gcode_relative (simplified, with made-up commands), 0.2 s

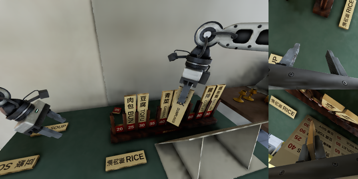R 395 -260 271, -2 13 -99, 69 -72 -10, 10. L 471 219 147, 11 -51 -85, -99 -13 -5, 66. Base. Camera 128 -19 498, 84 -18 -51, -21 -98 0

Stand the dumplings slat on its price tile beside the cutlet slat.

T1 G91 G1 X-4.0 Y-49.0 Z30.3 A-2.1 B-1.8 C12.7 S0.0
T2 G91 G1 X37.5 Y34.4 Z-13.2 A10.4 B1.6 C-0.9 S66.1
